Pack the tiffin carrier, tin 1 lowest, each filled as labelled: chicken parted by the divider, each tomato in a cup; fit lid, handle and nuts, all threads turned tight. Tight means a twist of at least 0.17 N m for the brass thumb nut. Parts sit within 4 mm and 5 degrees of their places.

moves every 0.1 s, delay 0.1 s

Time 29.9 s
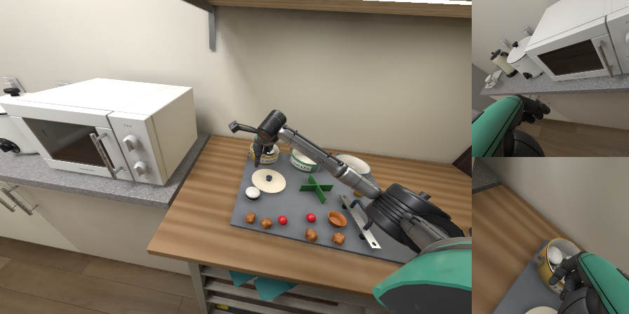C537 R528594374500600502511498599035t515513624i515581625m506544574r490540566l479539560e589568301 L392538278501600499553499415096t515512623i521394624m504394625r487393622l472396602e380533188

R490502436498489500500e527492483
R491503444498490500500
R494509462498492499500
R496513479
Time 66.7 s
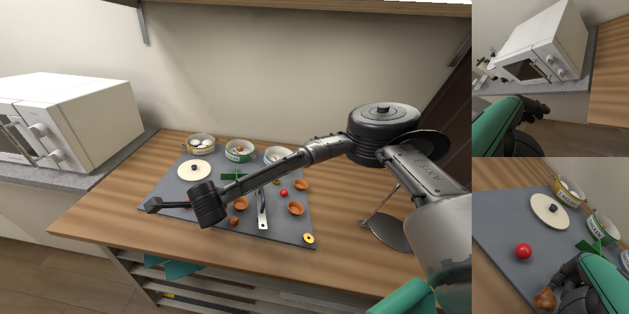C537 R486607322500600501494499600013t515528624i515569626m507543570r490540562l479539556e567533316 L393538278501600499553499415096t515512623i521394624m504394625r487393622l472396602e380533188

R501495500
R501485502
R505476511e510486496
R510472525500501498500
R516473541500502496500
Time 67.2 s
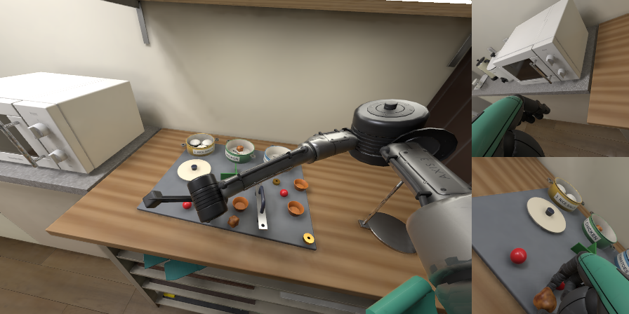C537 R487602324500600501494499600013t515528624i515569626m507543569r490541561l478540555e569530316 L393538278501600499553499415096t515512623i521394624m504394625r487393622l472396602e380533188

R520475552500502495500
R523480559500502494500
R524485562500502494500e512493495
R524491562500502494500e507495497
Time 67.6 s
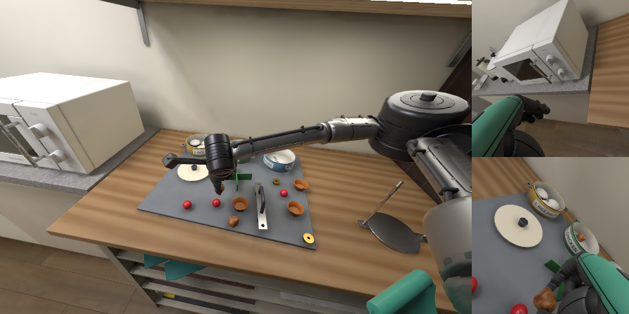C537 R495592343506600501496499600013t515528624i515569626m507543569r490541561l478540555e577526313 L392538278501600499553499415096t515512623i521394624m504394625r487393622l472396602e380533188

R525496562501502495500e502498499
R525501563501502495500
R525503564501502495500
R525504563501502494500
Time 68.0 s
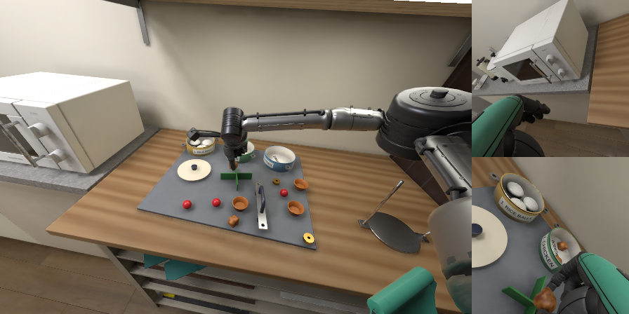C537 R506590371514599500500500600013t515528624i515569626m507543569r490541561l478540555e577526313 L393538278501600499553499415096t515512623i521394624m504394625r487393622l472396602e380533188

R524504562501502494500
R523503559501502495500e475505508
R520502553501502495500
R516502543
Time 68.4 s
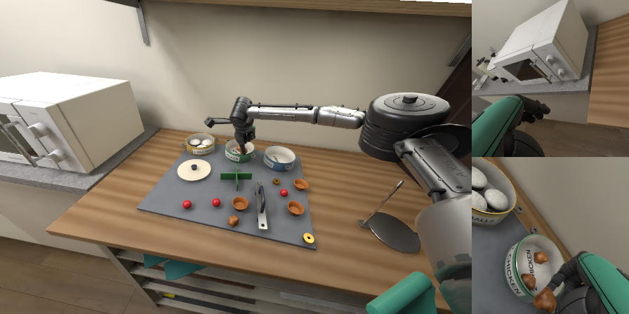C537 R515592392521598499502501600013t515528624i515569626m507543569r490541561l478540555e571528315 L393538278501600499553499415096t515512623i521394624m504394625r487393622l472396602e380533188

R511502530501501497500
R507502518
R502500508
hold
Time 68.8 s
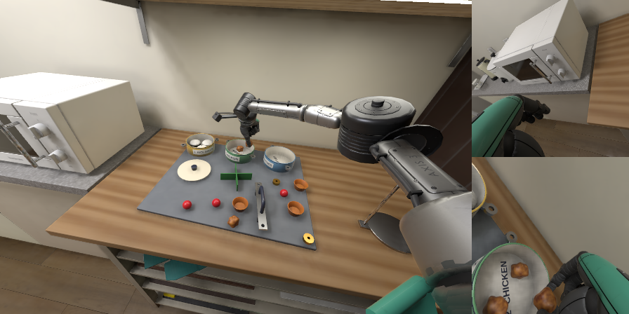C537 R521593406525597498504501600013t515528624i515569626m507543569r490541561l478540555e562531317 L393538278501600499553499415096t515512623i521394624m504394625r487393622l472396602e380533188

hold
hold
R499510500501500500500
R498520501501501499500
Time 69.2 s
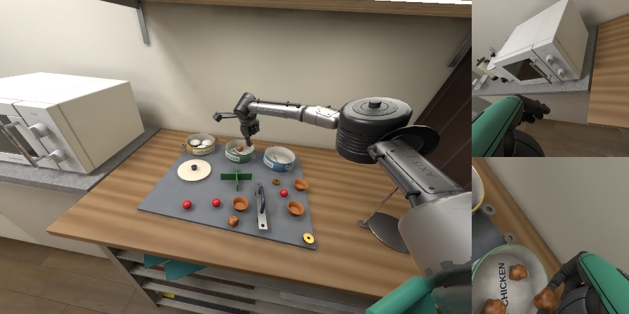C537 R521593406525597499504500600013t515528624i515569626m507543569r490541561l478540555e562532317 L393538278501600499553499415096t515512623i521394624m504394625r487393622l472396602e380533188

R499528500
R499527501
R500523500
R500516500
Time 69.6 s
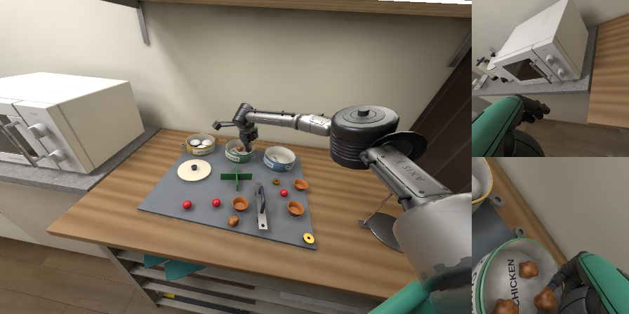C537 R521603406526596499505499600013t515528624i515569626m507543569r490541561l478540555e560537317 L393538278501600499553499415096t515512623i521394624m504394625r487393622l472396602e380533188

R500508499
R500503499
hold
hold
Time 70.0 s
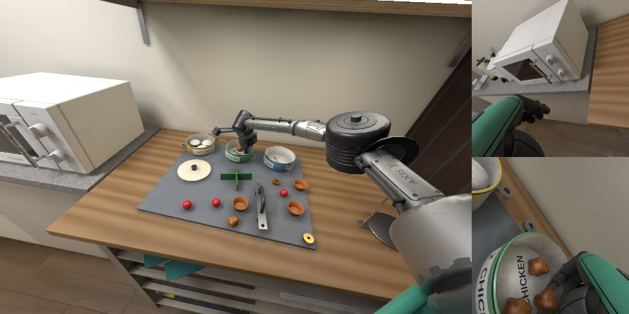C537 R521606406526597500505499600013t515528624i515569626m507543569r490541561l478540555e559538317 L393538278501600499553499415096t515512623i521394624m504394625r487393622l472396602e380533188

Rt500502500i500497500
Rt500501500i500500501
Rt500499500i500501500
Rt500498500i500502500
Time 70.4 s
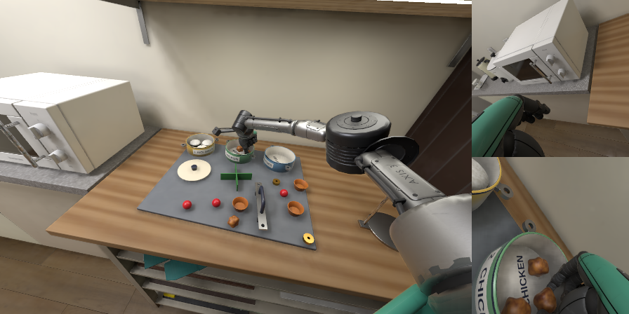C537 R521606406526597499505499600014t514527624i515570627m507543569r490541561l478540555e559538317 L393538278501600499553499415096t515512623i521394624m504394625r487393622l472396602e380533188

Rt500497500i500502499
Rt500497500i500503500
Rt500497500i500501500m500500502r500500502l500500501
Rm500500503l500500502
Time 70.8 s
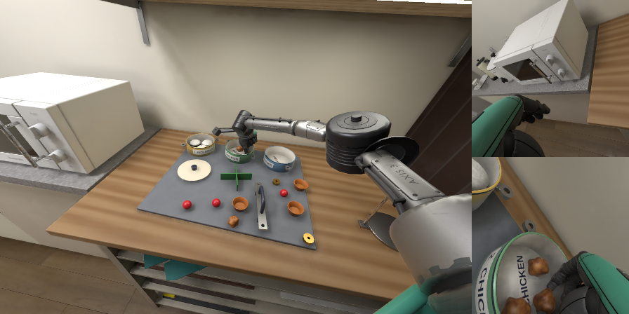C537 R521606406526597499505499600019t514524624i515573626m507543569r490541561l478540555e560538317 L393538278501600499553499415096t515512623i521394624m504394625r487393622l472396602e380533188

Rt501499500i500499499m499500504r500499503
Rt501499500r500499503l500500502
Rr500500502l500500502
Rm500501501r500500502
Ri500499500
Rm500500501l501499501
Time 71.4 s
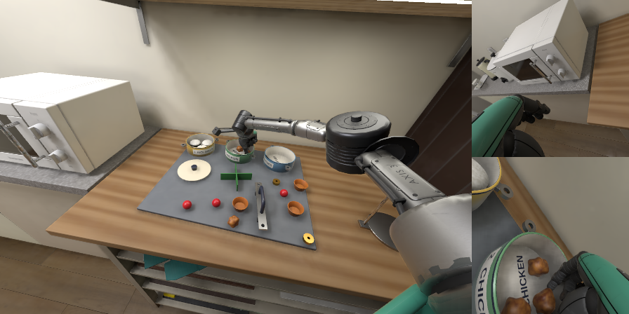C537 R521606406526597499505499600020t515523624i515571625m506543574r490540566l479540559e560538317 L393538278501600499553499415096t515512623i521394624m504394625r487393622l472396602e380533188

Rm500500501l501499501
R500498500
R500489500
R500477498500499501500e506486500
R499466490499495501500
R497463477499490501500
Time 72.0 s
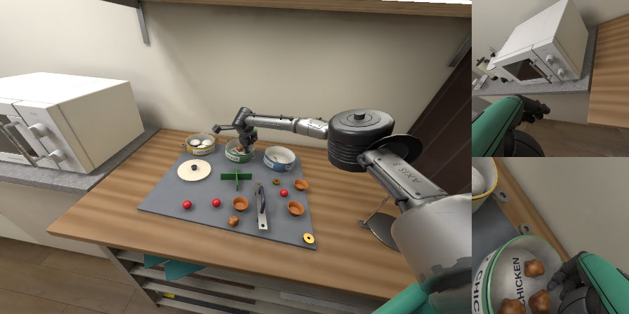C537 R521602406526597500504499600020t515523624i515571625m506543574r490540566l479539559e561536317 L393538278501600499553499415096t515512623i521394624m504394625r487393622l472396602e380533188

R494474458497481503500
R491488441496473505500
R490499430495468505500e558494478
R489500428495466505500
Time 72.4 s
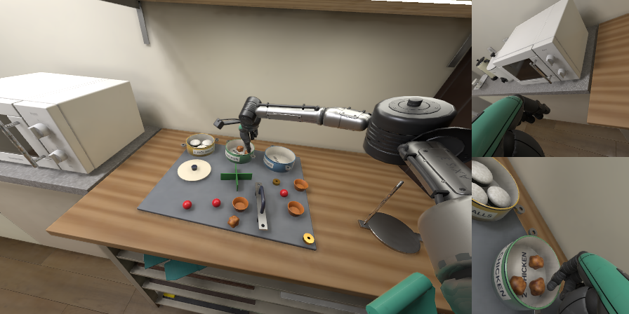C537 R518592388521598504475501597020t515523624i515571625m506543574r490540566l479539559e583528311 L393538278501600499553499415096t515512623i521394624m504394625r487393622l472396602e380533188

R488501427494466505500
R488501428494466506500
R488502428495467506500
R489502428495467506500
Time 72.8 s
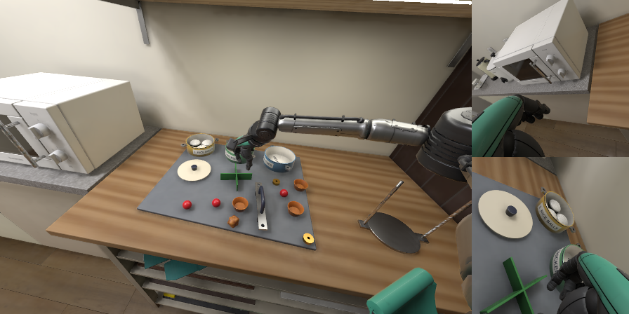C537 R513592361512599506435503576020t515523624i515571625m506543574r490540566l479539559e600531301 L392538278501600499553499415096t515512623i521394624m504394625r487393622l472396602e380533188

R489502428494466505500e525504479
R489502430494466505500
R489504436495469505500
R491508446495473505500
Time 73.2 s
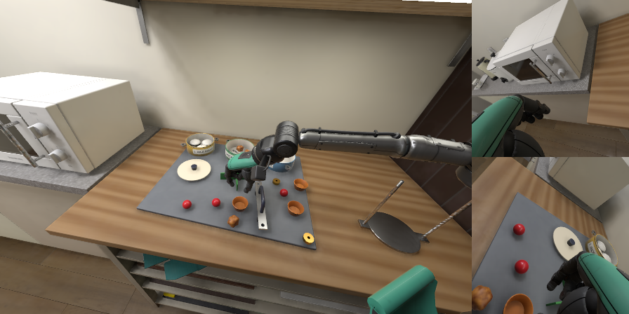C537 R509592336505600505410502544020t515523624i515571625m506543574r490540566l479539559e607532295 L393538278501600499553499415096t515512623i521394624m504394625r487393622l472396602e380533189

R494514465497482503500
R497518483
R499514494
hold
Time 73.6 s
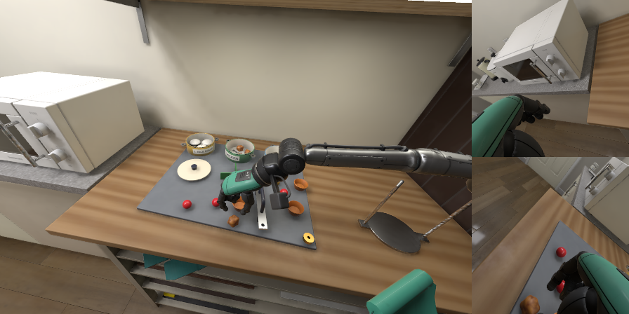C537 R506597321500600502402499519020t515523624i515571625m506543574r490540566l479539559e609535293 L393537278501600499553499415096t515512623i521394624m504394625r487393622l472396602e380533189

hold
hold
R500506501t500494500i500506500
R500513501499500500500
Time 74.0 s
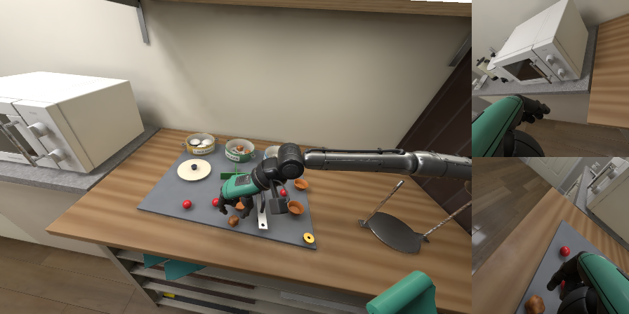C537 R506599320500600502402499520020t515522624i515571625m506543574r490540566l479539559e609535293 L393537278501600499553499415096t515512623i521394624m504394625r487393622l472396602e380533189

R500517501
R501516500
R501513500500501500500
R500510500
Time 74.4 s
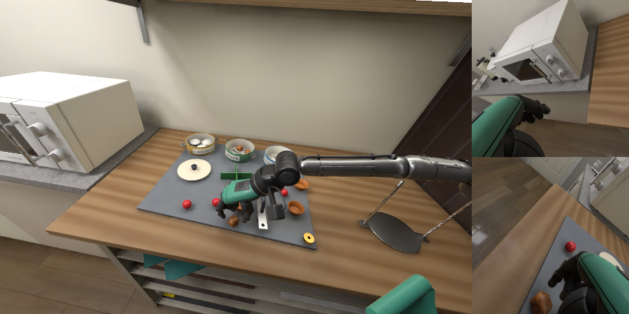C537 R506605321500600501402500520029t515517624i515577625m506544574r490540566l479539559e608536294 L393537278501600499553499415096t515512623i521394624m504394625r487393622l472396602e380533188

R500506500
hold
hold
hold
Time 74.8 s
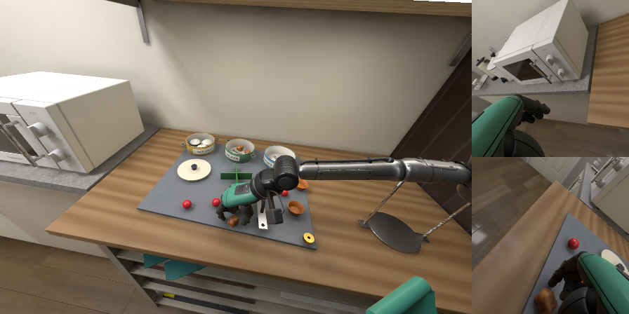C537 R506607321500600501402500520029t515517624i515577625m506544574r490540566l479539559e608537294 L393537278501600499553499415096t515512623i521394624m504394625r487393622l472396602e380533188

Rt500507500i500495500
Rt500513500i500489500
Rt500513500i500488500
Rt500511500i500488500
Rt500500499i500498499
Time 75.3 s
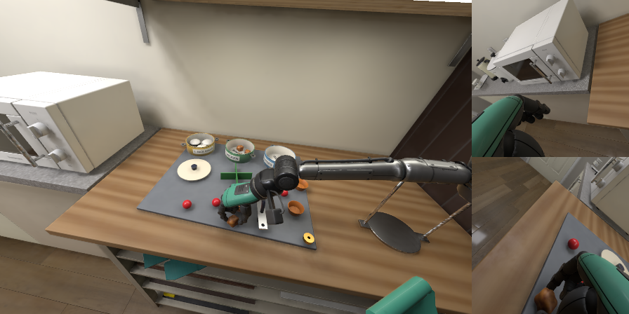C537 R506607321500600501402500520015t515527625i515569626m506543574r490540566l479539559e608537294 L393537278501600499553499415096t515512623i521394624m504394625r487393622l472396602e380533188

Rt501502499i501497499m500500498r500500498l500500498
R500500500m500500497r500500497
Rt501508499i501494499l500500497
Rt500508499i500494499m500500497r500500497
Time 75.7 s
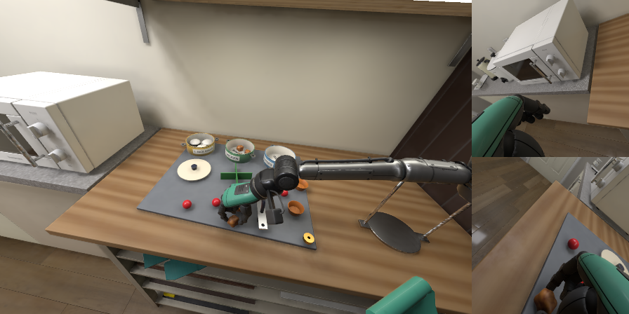C537 R506607321500600501402500520015t515526625i515568625m506544572r490540564l479539558e608537294 L393537278501600499553499415096t515512623i521394624m504394625r487393622l472396602e380533188

Rm500500497l500501498
Rt500506499r500501498
R500498500
R500489502
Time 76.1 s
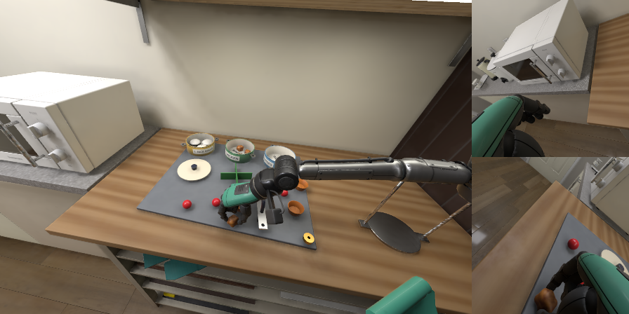C537 R506607321500600501402500520014t515527625i515568625m506544569r491541561l479540555e608537294 L393537278501600499553499415096t515512623i521394624m504394625r487393622l472396602e380533188

R500478508500502500500
R500471525499511502500e499489500
R500469544497522503500e497488503
R500472560496530505500
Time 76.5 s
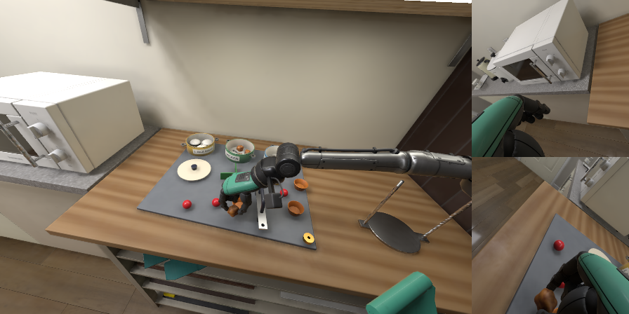C537 R506599327498600500404498529014t515527625i515568625m506544569r491541561l479540555e608535294 L393538278501600499553499415096t515512623i521394624m504394625r487393622l472396602e380533189

R499478568496533505500
R499485573496534505500
R499492574496534505500
R500498574497534505500e472496522
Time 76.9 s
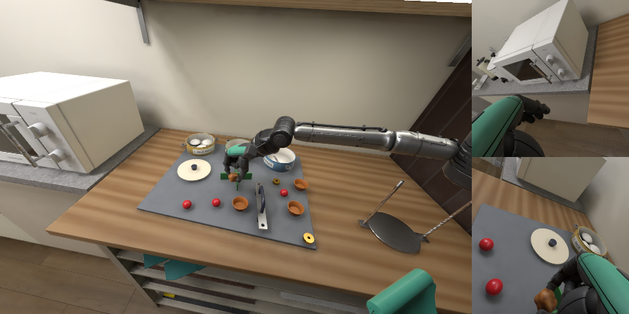C537 R505590357489599495431495572013t515527625i515568625m506544569r491541561l479540555e601532301 L393538278501600499553499415096t515512623i521394624m504394625r487393622l472396602e380533188

R500502574497534505500e467494523
R500503575497534505500
R499504574497534505500
R499504568498532505500
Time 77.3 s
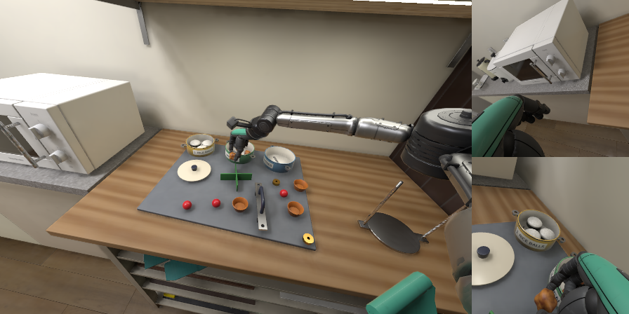C537 R505591383480598496465496594013t515527625i515568625m506544569r491541561l479540555e590531308 L392538278501600499553499415096t515512623i521394624m504394625r487393622l472396602e380533188

R499503561498528504500
R500503546499521503500e462504513
R500502531499515502500e470502509
R500501516
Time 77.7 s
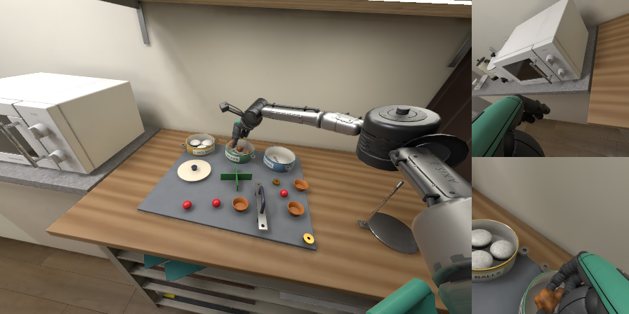C537 R504592404474597500499500600013t515527625i515568625m506544569r491541561l479540555e573533315 L393538278501600499553499415096t515512623i521394624m504394625r487393622l472396602e380533188

R500500506501503500500
hold
hold
hold
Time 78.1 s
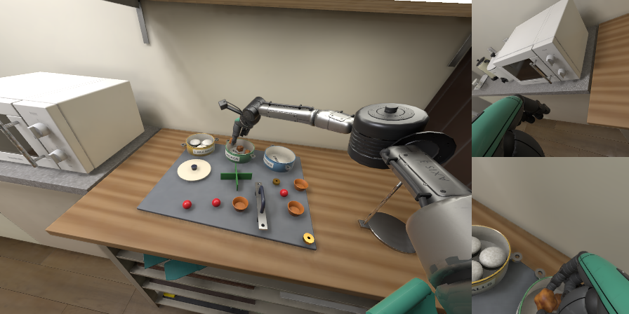C537 R504592407474596502504499600013t515527625i515568625m506544569r491541561l479540555e569533316 L393538278501600499553499415096t515512623i521394624m504394625r487393622l472396602e380533188

R500510500
R499520500500501500500
R499528500
R499527501
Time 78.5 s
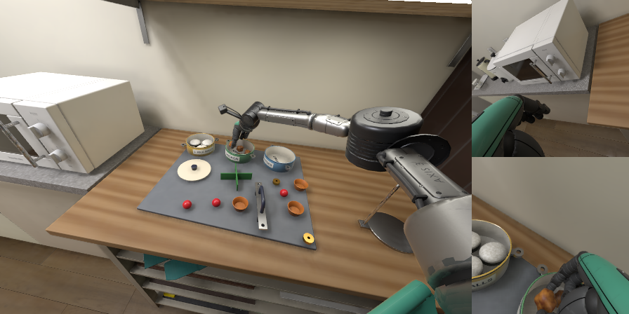C537 R504597407474597502504499600013t515527625i515568625m506544569r491541561l479540555e569535316 L393538278501600499553499415096t515512623i521394624m504394625r487393622l472396602e380533188

R500523500
R500516500
R500508500
R500503500
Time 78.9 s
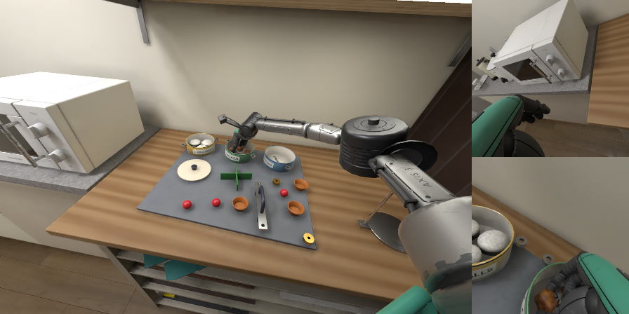C537 R504606407474597502505499600013t515527625i515568625m506544569r491541561l479540555e567539316 L393538278501600499553499415096t515512623i521394624m504394625r487393622l472396602e380533188

hold
hold
Rt500503499i500497499
Rt500501500i500500501
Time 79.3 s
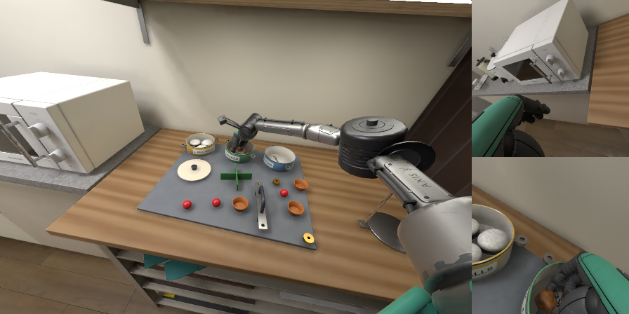C537 R504606407474597502505499600014t515527625i515568625m506544569r491541561l479540555e567539316 L393538278501600499553499415096t515512623i521394624m504394625r487393622l472396602e380533188

Rt500499500i500501500
Rt500498500i500502500
Rt500497500i500502499
Rt500497500i500503500
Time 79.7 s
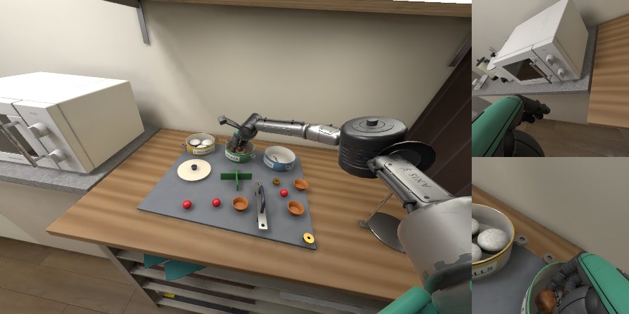C537 R504606407474597502505499600016t515525625i515570626m506544569r491541561l479540555e567539316 L393538278501600499553499415096t515512623i521394624m504394625r487393622l472396602e380533188

Rt500497500i500502500m500500501r500500501l500500501
Ri501500500m500500502r500500502l500499502
Ri500499500m500500504r500499503l500499503
Rm500500504r500499503
Rm500500502l500500502
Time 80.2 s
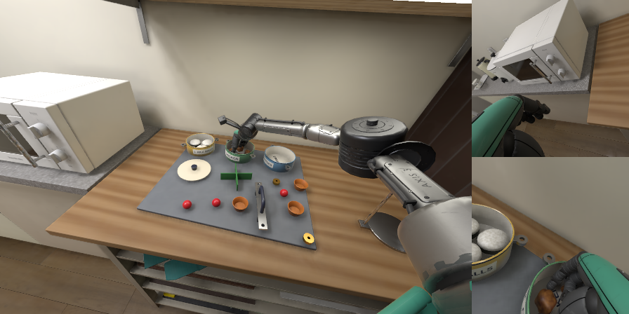C537 R504606407474597502505499600020t514522625i515572626m506543572r491540564l478539558e567539316 L393538278501600499553499415096t515512623i521394624m504394625r487393622l472396602e380533188

Rm500500502r499500502
hold
R500498500
R500490500
R500479498500499499500e504488499
R501468492500497499500e512482497
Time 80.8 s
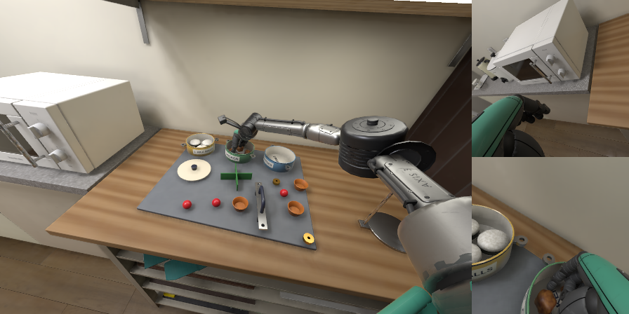C537 R504605407474597502505499600020t514522625i515572626m506543574r490540566l478539559e567539316 L393538278501600499553499415096t515512623i521394624m504394625r487393622l472396602e380533188

R502464484501493498500e520480495
R503473472502484495500e529486492
R503486462502475493500e533490489
R504497455502470491500
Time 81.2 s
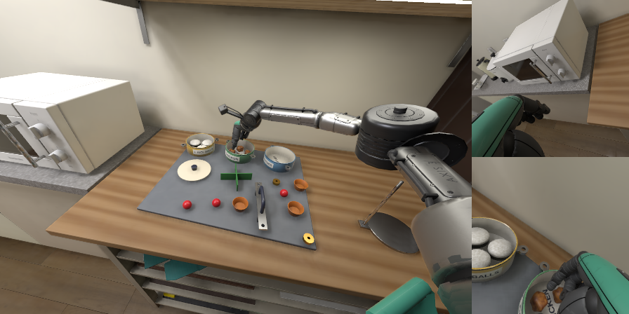C537 R505592400479598501490497599020t514522625i515572626m506543574r490540566l478539559e578532313 L393538278501600499553499415096t515512623i521394624m504394625r487393622l472396602e380533188

R504500452503469491500
R504502450503468491500
R503501450503468492500
R503503453502470492500
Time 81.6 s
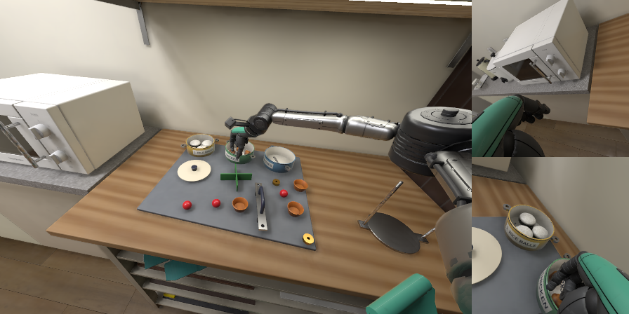C537 R506593384490599499454496589020t514522625i515572626m506543574r490540566l478539559e587531309 L392538278501600499553499415096t515512623i521394624m504394625r487393622l472396602e380533188

R503506459502473493500e518500489
R502512473501482495500
R501515486
R500511496
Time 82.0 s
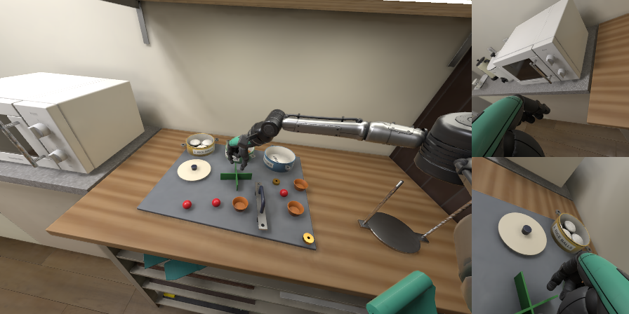C537 R508594368500600501426499567020t514522625i515572626m506543574r490540566l478539559e595531305 L393538278501600499553499415096t515512623i521394624m504394625r487393622l472396602e380533189

R500505498
hold
R500500499
hold
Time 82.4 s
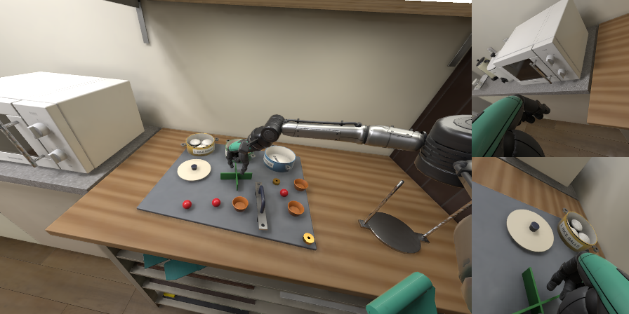C537 R508597366500600501425500566020t514522625i515572626m506543574r490540566l478539559e595532305 L393538278501600499553499415096t515512623i521394624m504394625r487393622l472396602e380533189

hold
R500507501t501504500i500496500
R501515501501500500500t501506500i500494500
R501517501t500503499i500498499
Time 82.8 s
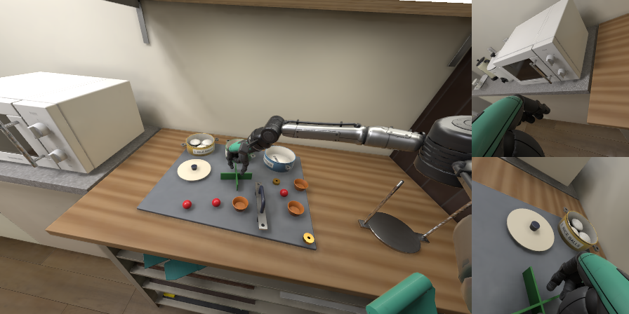C537 R508599367500600501425500566018t515524625i515570626m506543574r490540566l478539559e595532305 L393538278501600499553499415096t515512623i521394624m504394625r487393622l472396602e380533188

R501513500t500506499i500495499m500500498r500501498l501500499
R500507500t500501500i500498500m500501500r501500500l501500500
Rt500503500i500496500m500500499r500500499
Rt500502499i500497499m500500498r500500498l500500498
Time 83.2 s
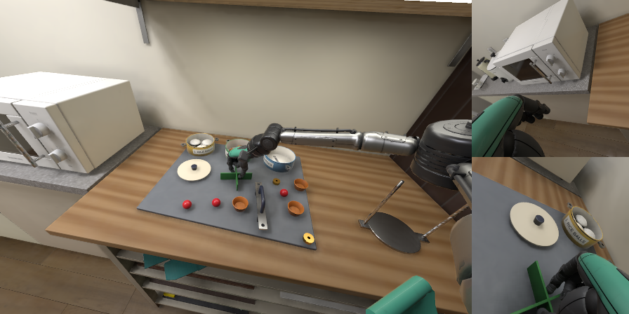C537 R508604367500600501425499566010t515529624i515564625m506544573r490540565l479539559e595534305 L393538278501600499553499415096t515512623i521394624m504394625r487393622l472396602e380533188

Rt500499500i499500500m500500501r500500501l500500501
Ri500502500
Rt500502501i500498501
hold
Rt500505500i500496500
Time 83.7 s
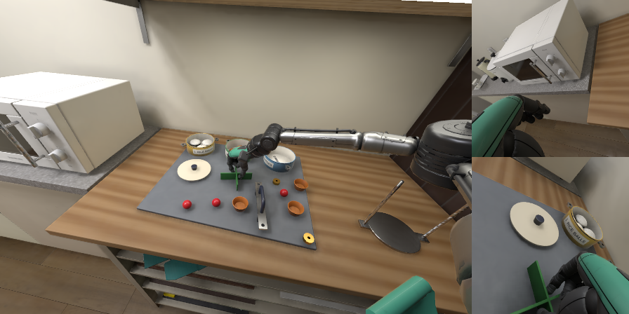C537 R508604367500600501425499566008t515531625i515563626m507544574r490540566l479539560e595534305 L393538278501600499553499415096t515512623i521394624m504394625r487393622l472396602e380533188

Rt500505500i501494500
R500500500t500505500i501495500
Rt500504500i501495500
Rt500502499i500497499
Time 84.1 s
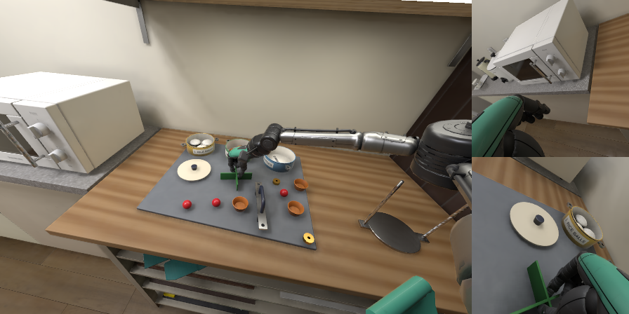C537 R508604367500600502425499566002t515534625i516559626m507544574r490540566l479539560e595534305 L393538278501600499553499415096t515512623i521394624m504394625r487393622l472396602e380533188

Rt500506498i501494498m500500499r500500499l500500499
Rt501510496i502490496m500500497r500500497l500500497
Rt501512496i502489496l501500497
Ri501489496m500500497r500500497
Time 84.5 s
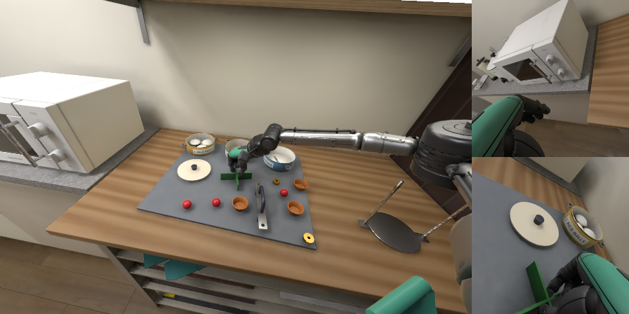C537 R508604367500600501425499566000t515535624i517557625m507544572r490540564l479539558e595534305 L393538278501600499553499415096t515512623i521394624m504394625r487393622l472396602e380533188

Rm500500497r500500497l501501498
Rm500500497r500500497l500500498
Rm500500497r500500497l500500498
Rm500500497r500500497l500500498
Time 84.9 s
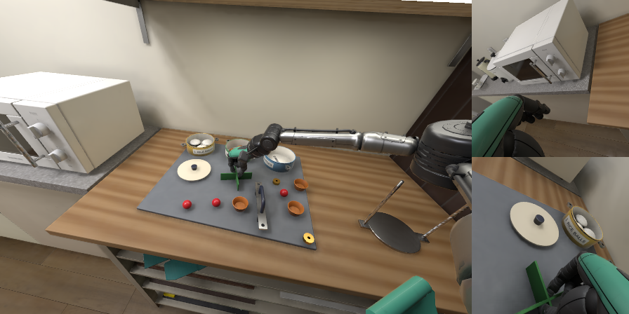C537 R508604367500600501425499566000t515536624i516557625m507544568r490540560l479540555e595534305 L393538278501600499553499415096t515512623i521394624m504394625r487393622l472396602e380533188

R500498500
R500490500m500500497r500501497l500501498
R500480500
R501466503m500500497l500501498e503489497
R501459508500502500500e501486498
